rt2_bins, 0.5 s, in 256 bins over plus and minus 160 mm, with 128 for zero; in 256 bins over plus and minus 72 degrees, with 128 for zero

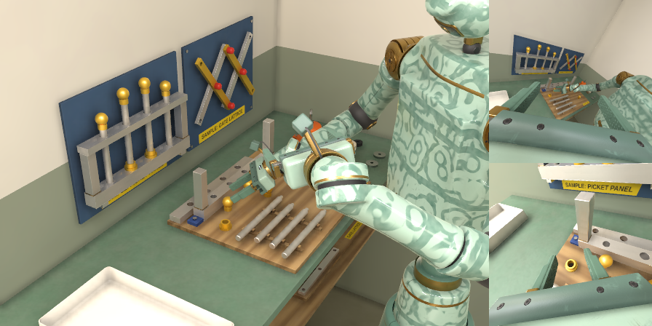R 475 -345 130, 80 -16 -58, -17 -98 4, 50. L 483 204 564, -4 -98 -19, -98 0 20, 110. Base. Camera 806 1083 1057, -21 -84 -49, -97 25 0

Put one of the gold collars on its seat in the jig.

0 130 135 113 130 131 126 138 128 128 128 128 128 128 0 128 128 128
